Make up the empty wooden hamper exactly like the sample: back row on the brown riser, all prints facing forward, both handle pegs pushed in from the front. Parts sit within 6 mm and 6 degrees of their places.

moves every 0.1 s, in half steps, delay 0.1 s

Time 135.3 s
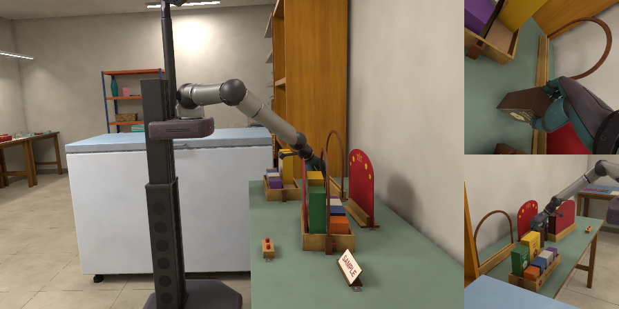C510 R591598615531594485544500590052t515512625i521580626m504579626r487578622l472579609e501496568

Rt500517498i500490499m500497499r500498500
Ri500492499
Rt500516498i500491499m500495499r501498500l500497500
Rt500514498
Rt500512498i500492499
Rt500511499m501496500
Rt500510499i499493499
Rt499509499i499494500m500497500
Rt499508499i500495499
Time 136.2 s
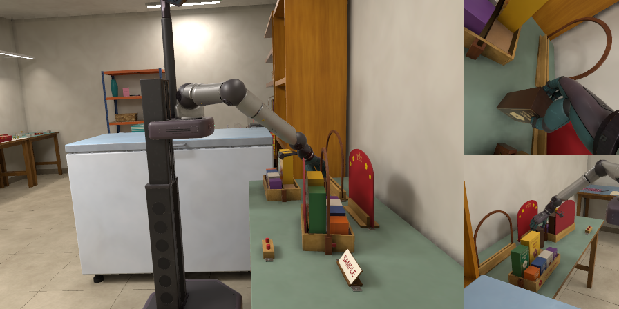C510 R591598615531594485544500590049t516514624i521578625m504578626r488578622l472574609e501496568

R500498500m500498499r500499499
Rt499507499i500496499
R500498500
Rt500509499m500498500
Rt500510499i500495500r500499500
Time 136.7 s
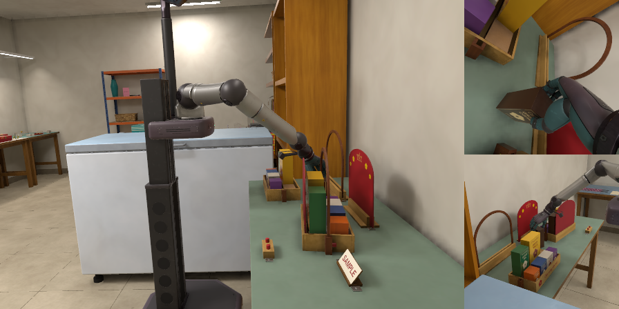C510 R591599615531594485544500590050t515513624i521578625m504578625r488578621l472574609e501496568

Rt500511499i500494500m500497500
hold
R497482501500502500500t500509499
R497454501500506500500i499495499
R495430511500514500500t500508499r500499500
